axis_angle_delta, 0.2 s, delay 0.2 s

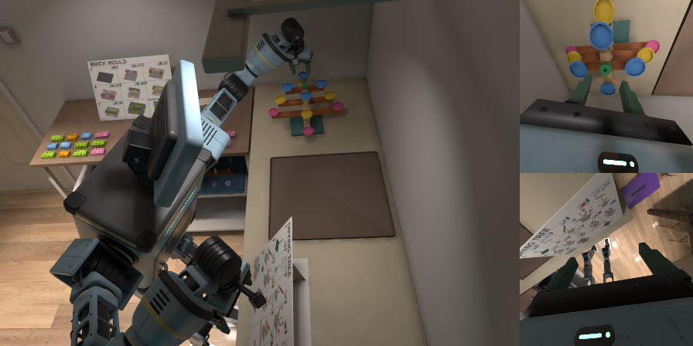R 431 -199 403, 0 0 -100, 0 -100 0, 110. L 227 810 311, 4 20 -98, -99 -9 -6, 50. Base. Camera 727 -471 1274, -35 56 -75, 91 39 -12

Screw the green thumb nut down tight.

right position: 0.0 0.0 0.0
left position: -0.8 -2.8 2.9; rotation: 0.96 -0.27 -0.05 8.8
